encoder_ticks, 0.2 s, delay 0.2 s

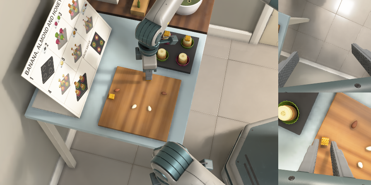R joints 104 57 -115 100 -85 76 -127, 599 -396 58, 0 0 -100, 22 98 0, 28. L joints 107 17 -92 73 104 -98 56, 688 78 260, 0 0 -100, 0 100 0, 128. Torso joints 593. Base. Camera 802 283 1307, -10 -44 -89, -96 27 -2
3235,2694,737,3183,1085,2909,607,28,3262,2247,1006,2876,3232,934,2686,128,593,0,0,2048

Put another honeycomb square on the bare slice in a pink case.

3204,2689,733,3175,1066,2882,615,28,3262,2247,1006,2876,3232,934,2686,128,593,0,0,2048
